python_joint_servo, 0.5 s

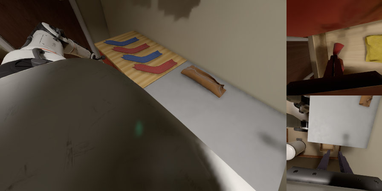R joints 107 59 -88 108 98 -98 -40, 452 -283 912, 14 0 -99, 99 -1 14, 34. L joints 60 83 -122 50 116 -26 -34, 237 830 568, 8 38 -92, 2 -93 -38, 4. Torso joints 219. Base. Head 50 55. Camera 116 55 1177, 37 44 -82, 77 -64 0
right.servo_j([1.872, 1.033, -1.539, 1.890, 1.706, -1.708, -0.691])
right.gripper.move(0.034)
left.servo_j([1.055, 1.453, -2.126, 0.869, 2.018, -0.453, -0.601])
left.gripper.move(0.004)
torso.move(0.219)
base.move(0.000, 0.000, 0.000)
head.move(0.872, 0.961)

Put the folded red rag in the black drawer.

left.servo_j([1.020, 1.406, -2.187, 0.950, 1.875, -0.350, -0.364])
left.gripper.move(0.005)
head.move(0.870, 0.961)
